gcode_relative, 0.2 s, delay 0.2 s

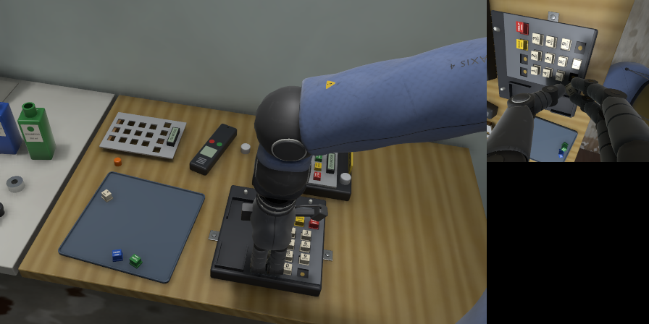R 559 -141 81, 15 3 -99, -96 -22 -15, 8, tips 0 -16 177, 15 15 178, -15 14 179. Base. Camera 63 -184 806, 69 13 -71, 25 -97 6

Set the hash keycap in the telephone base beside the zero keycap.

G91 G1 X1.9 Y-26.1 Z1.0 A0.6 B-0.8 C15.1 S0.0
